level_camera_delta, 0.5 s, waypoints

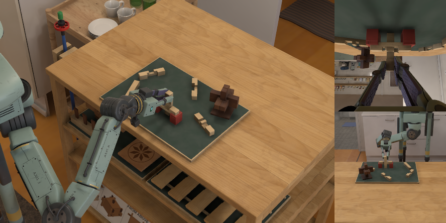R 10 1278 1373, 62 41 67, -73 0 68, 19. Base. Camera 1380, 1 70 71, 100 -1 0

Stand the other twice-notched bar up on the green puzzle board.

R500500500500500500515 B500500500
